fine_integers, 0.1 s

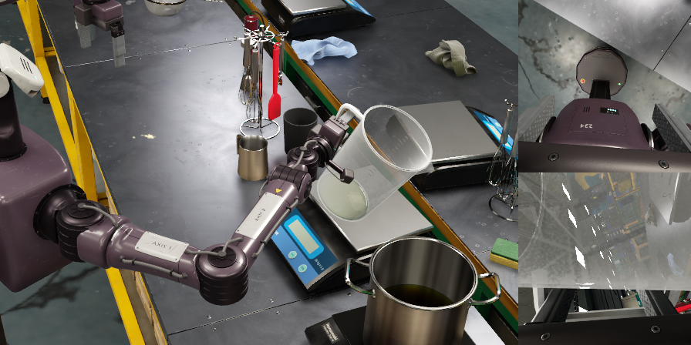R 735 -349 397, 98 20 -1, -7 31 -95, 66. L 308 -5 608, 0 0 -100, 0 -100 0, 110. Camera -569 -1338 1429, 58 57 -59, 71 -71 2
73468,-34899,39672,-10845,12265,-8142,6608,30839,-518,60767,-31394,-7,33,11000

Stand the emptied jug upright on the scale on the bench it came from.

76008,-31869,37443,-11999,11470,-9151,7017,30816,-501,60804,-31408,-6,19,11000
